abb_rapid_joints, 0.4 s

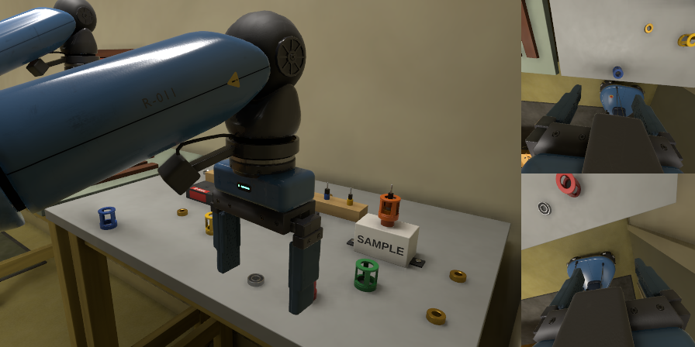R joints 8 14 93 0 -106 -8, 513 -279 982, 0 0 -100, 0 -100 0, 94. L joints 6 27 87 0 -114 -6, 578 271 1057, 0 0 -100, 0 -100 0, 94. Torso joints 830. Base. Camera 262 -508 1203, 70 65 -30, 68 -73 0
T_ROB_R: MoveAbsJ [8.3,13.7,92.8,0.0,-106.5,-8.3], vmax, fine, tool0;
T_ROB_R: g_MoveTo 94.0;
T_ROB_L: MoveAbsJ [6.3,26.5,87.2,0.0,-113.8,-6.3], vmax, fine, tool0;
T_ROB_L: g_MoveTo 94.0;
Set_torso [830.1];
Set_base [0.0,0.0,0.0];

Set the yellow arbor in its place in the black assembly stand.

T_ROB_R: MoveAbsJ [7.3,15.3,91.4,0.0,-106.7,-7.3], vmax, fine, tool0;
T_ROB_R: g_MoveTo 54.0;
T_ROB_L: MoveAbsJ [6.3,26.6,87.0,0.0,-113.6,-6.3], vmax, fine, tool0;
